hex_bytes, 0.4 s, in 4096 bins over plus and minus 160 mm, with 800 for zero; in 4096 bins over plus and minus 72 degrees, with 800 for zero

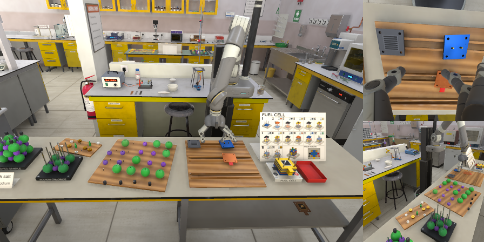R 206 673 975, 3 100 2, 100 -3 4, 90, tips 0 -58 176, 30 124 157, 0 56 178, -30 125 156. Base. Camera 775, 2 49 87, 100 -3 0

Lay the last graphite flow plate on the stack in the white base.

A5443E8A67F77E47FB67E800800800800800800800800800800800800800800800
